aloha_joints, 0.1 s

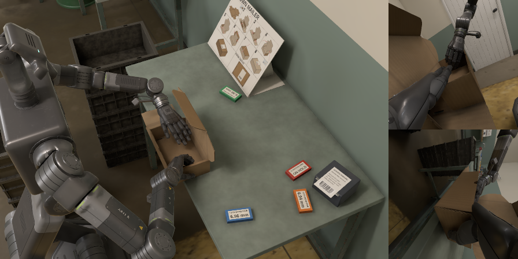R joints 41 46 -82 109 9 -30 -13, 424 -91 29, 71 -6 -70, 2 100 -6, 18, tips 12 37 125, 21 72 125, 4 68 125, -12 67 121, -28 70 109. L joints 32 34 -48 70 111 -61 -79, 425 113 8, -10 -41 -90, -19 90 -39, 26, tips 51 -105 74, 27 -144 96, 4 -150 106, -17 -144 98, -40 -123 85. Torso joints 374. Base. Camera 72 -1005 1415, 25 60 -76, 91 -41 -3
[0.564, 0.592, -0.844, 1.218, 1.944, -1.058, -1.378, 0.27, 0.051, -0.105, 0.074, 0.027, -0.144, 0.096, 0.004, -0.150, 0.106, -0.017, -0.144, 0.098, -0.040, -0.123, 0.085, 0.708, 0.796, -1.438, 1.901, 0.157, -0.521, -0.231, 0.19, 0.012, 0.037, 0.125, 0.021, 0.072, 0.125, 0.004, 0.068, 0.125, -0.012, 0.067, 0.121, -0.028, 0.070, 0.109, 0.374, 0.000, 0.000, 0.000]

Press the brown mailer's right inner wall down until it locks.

[0.559, 0.565, -0.844, 1.152, 1.965, -1.090, -1.410, 0.28, 0.051, -0.105, 0.074, 0.027, -0.144, 0.096, 0.004, -0.153, 0.102, -0.017, -0.145, 0.098, -0.040, -0.123, 0.085, 0.658, 0.780, -1.421, 1.853, 0.079, -0.489, -0.224, 0.04, 0.016, 0.053, 0.119, 0.021, 0.071, 0.124, 0.004, 0.066, 0.124, -0.012, 0.067, 0.121, -0.028, 0.070, 0.109, 0.372, 0.000, 0.000, 0.000]
